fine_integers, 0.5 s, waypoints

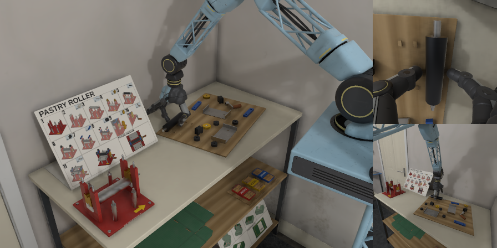R 805 -52 887, 4 0 -100, 99 10 4, 45, tips 0 -35 176, 30 124 157, 0 33 178, -30 122 160. Camera -66 1014 1707, 51 -68 -52, -80 -60 -1
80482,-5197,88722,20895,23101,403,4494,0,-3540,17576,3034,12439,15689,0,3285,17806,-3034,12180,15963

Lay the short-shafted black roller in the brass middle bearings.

80496,-5225,88437,20935,22997,387,2709,0,-2603,17570,3034,12425,15705,0,2332,17804,-3034,12503,15657
